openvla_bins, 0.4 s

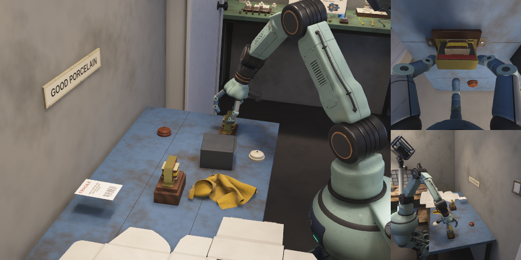R 116 -65 1781, -36 79 50, -65 17 -74, 69, tips 0 -48 146, 42 27 147, -25 15 144. Base. Camera 1642, 3 -89 -46

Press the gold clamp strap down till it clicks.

128 123 125 128 128 128 182 128 121 128 134 130 128 111 137 130 128 128 128
